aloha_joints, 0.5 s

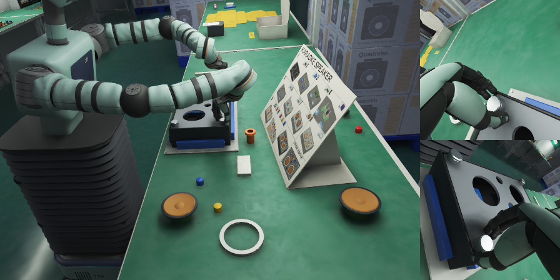R joints 89 32 -49 38 151 -129 -52, 615 -136 96, 0 1 -100, -56 83 0, 32, tips 13 17 104, 18 62 105, 3 62 105. L joints 98 39 -78 80 108 -131 167, 621 144 97, 0 0 -100, -50 -87 0, 32, tips 13 -17 105, 18 -61 105, 3 -62 105. Torso joints 170. Base. Camera 672 -1042 612, -10 83 -54, 99 5 -9
[1.717, 0.683, -1.363, 1.398, 1.889, -2.287, 2.913, 0.39, 0.013, -0.017, 0.105, 0.018, -0.061, 0.105, 0.003, -0.062, 0.105, 1.561, 0.562, -0.849, 0.659, 2.633, -2.243, -0.902, 0.39, 0.013, 0.017, 0.104, 0.018, 0.062, 0.105, 0.003, 0.062, 0.105, 0.170, 0.000, 0.000, 0.000]

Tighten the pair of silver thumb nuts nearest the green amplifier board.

[1.715, 0.680, -1.359, 1.390, 1.893, -2.288, 2.893, 0.26, 0.013, -0.023, 0.105, 0.018, -0.056, 0.105, 0.003, -0.057, 0.105, 1.578, 0.543, -0.856, 0.613, 2.642, -2.265, -0.895, 0.29, 0.013, 0.021, 0.104, 0.018, 0.058, 0.105, 0.003, 0.057, 0.105, 0.170, 0.000, 0.000, 0.000]
